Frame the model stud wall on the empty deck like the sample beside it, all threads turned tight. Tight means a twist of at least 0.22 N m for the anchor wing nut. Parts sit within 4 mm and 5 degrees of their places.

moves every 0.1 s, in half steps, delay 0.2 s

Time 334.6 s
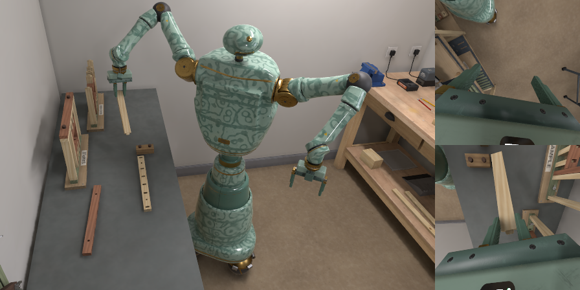C537 R390734654492600499411492455031e442639692 L605760521500600500593500463110e641651553

R499478593533510510500e524668582
R498476589531512510500e513670551
R489476585531512510500e502640525
R465478579533512510500e486550501
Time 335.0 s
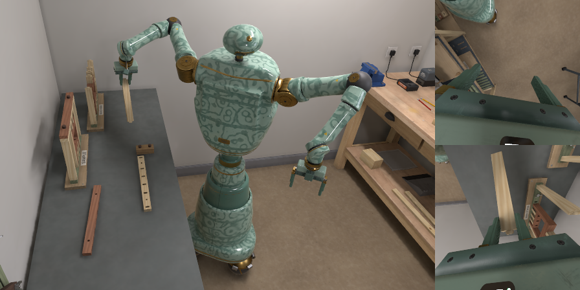C537 R392729675485596522409495459031e452667713 L605760521500600500593500463110e641651553

R435484565533512508500e462474485
R406490536535514508500
R385496505535512508500e393452442
R377504484533510508500e381472426
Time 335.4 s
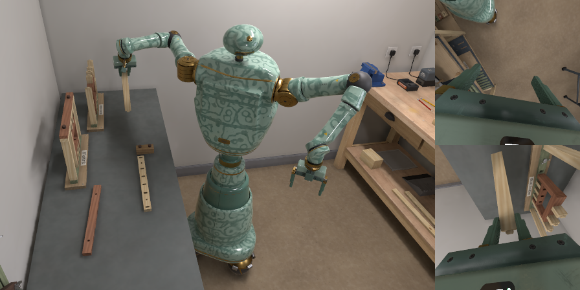C537 R386725692483588544406498467031e450681715 L605760521500600500593500463110e641651553

R379510472529508507500e385500418
R386514467521504508500e399522419
R396518467515502507500e418534424
R416522470
